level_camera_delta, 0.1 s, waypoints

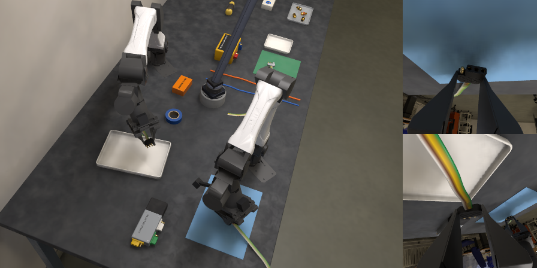R -88 967 736, 35 83 -42, 89 -15 44, 31. L 178 1026 498, 34 88 -34, 73 -1 69, 31. Camera 1861, 7 78 62, 100 -9 0

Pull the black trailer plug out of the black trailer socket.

R504518492494495515495 L496518504500500500519
